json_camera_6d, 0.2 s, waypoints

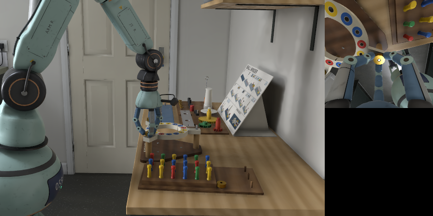R -47 82 1188, -2 97 25, -72 17 -67, 23, tips 0 -19 147, 17 10 146, -17 9 147. Base. Camera 485, 2 -97 -25
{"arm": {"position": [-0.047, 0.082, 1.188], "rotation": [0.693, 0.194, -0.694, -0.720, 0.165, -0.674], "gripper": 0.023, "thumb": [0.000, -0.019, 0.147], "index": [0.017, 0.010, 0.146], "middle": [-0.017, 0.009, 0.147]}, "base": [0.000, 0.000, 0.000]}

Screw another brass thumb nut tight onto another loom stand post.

{"arm": {"position": [-0.047, 0.081, 1.188], "rotation": [0.909, 0.122, -0.398, -0.416, 0.225, -0.881], "gripper": 0.031, "thumb": [0.000, -0.024, 0.147], "index": [0.022, 0.012, 0.147], "middle": [-0.020, 0.012, 0.147]}, "base": [0.000, 0.000, 0.000]}
